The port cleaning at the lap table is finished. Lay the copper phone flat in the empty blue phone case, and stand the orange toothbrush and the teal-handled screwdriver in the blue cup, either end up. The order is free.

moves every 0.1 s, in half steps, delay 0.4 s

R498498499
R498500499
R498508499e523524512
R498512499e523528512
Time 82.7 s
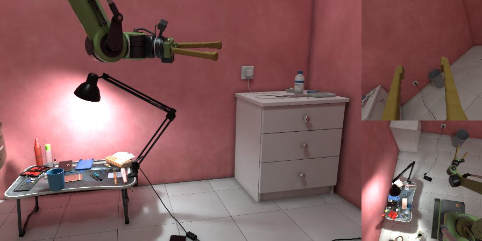C513 R529499472598507479478529407096e398391440

R498508499e522524509
Re523516512
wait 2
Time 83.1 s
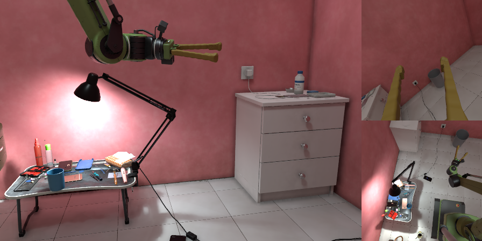C513 R529501472598507479478529407096e398392440

R494504511506500500490
R490512524513500500500
R482524542523498501500
R472534558534498501500
R463546574544498502500
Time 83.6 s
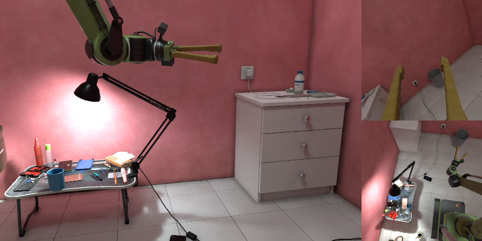C513 R529501472598507479478529407096e398393440

R457556585549498506500
R450558587551500506500
R446558585550500508500
R445558583549500510500
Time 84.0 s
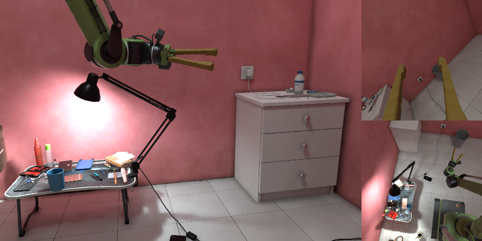C513 R524507483598511482479548415086e399396447

R441558582547502511500
R438560578545504511500
R434560577544504513500
R431558574544504513500
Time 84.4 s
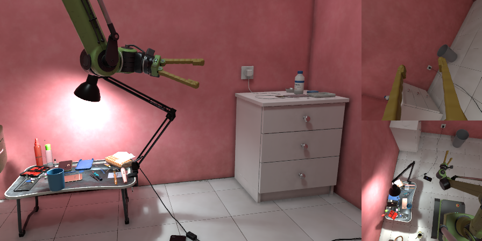C513 R514520501597521488477575438086e398400458

R428558571542504514500
R427558568539506515500
R424558565539506515500
R420558562539508517500
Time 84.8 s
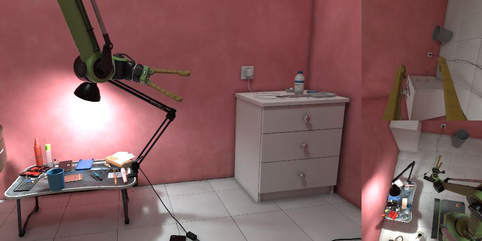C513 R501534518595531494469589467086e396405469

R421558560536508518500
R419558560536508518500
R418558557534510518500
R417556559532512519500
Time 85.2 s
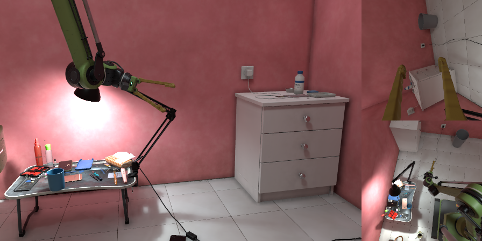C513 R485547533591541501460591497086e391410479

R420554562530510518500
R422554565528510518500
R421554566525512519500
R421552566525512519500
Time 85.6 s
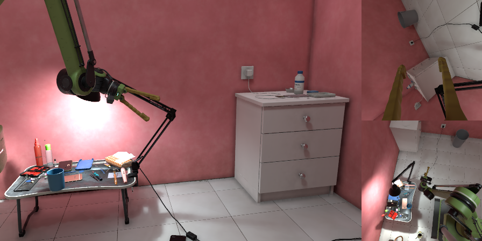C513 R469558544587549506451584521086e386414486

R420552564525512519500
R417552561523512518500
R413552558521512520500
R410552554519512519500
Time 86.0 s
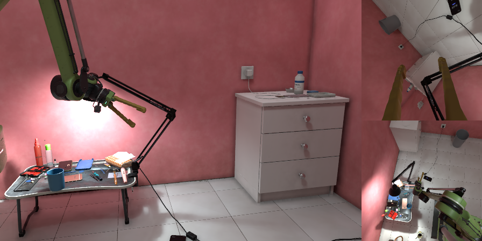C513 R450571560580559511443569544086e377422498

R410552550519514519500
R407550545519514519500
R406550542517514518500
R404550542515514518500
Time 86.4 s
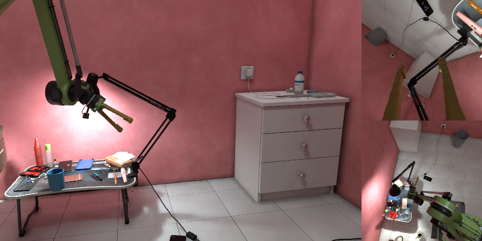C513 R432583573573567514440552561086e369429506

R401552537515516520500
R401550532515516520500
R399548530513516519500
R398548527511516518500
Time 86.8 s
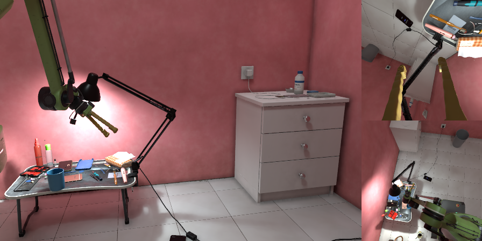C513 R412594583566574516442536573086e360437512

R396548522511516518500
R395548518511516518500
R394548513509516518500
R402546510507516517500
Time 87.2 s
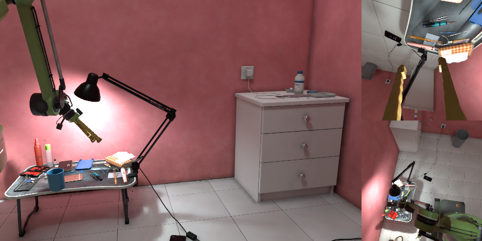C513 R394604589559579517447522582086e352442516

R435530506504510512500
R474510502501504504500
hold
hold
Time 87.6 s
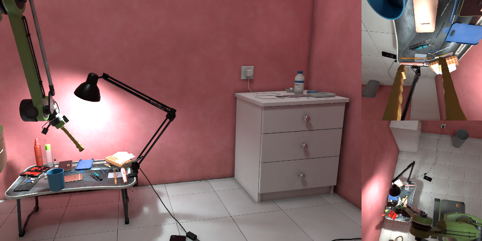C513 R371615594550585516456509589086e341450519

hold
hold
hold
hold
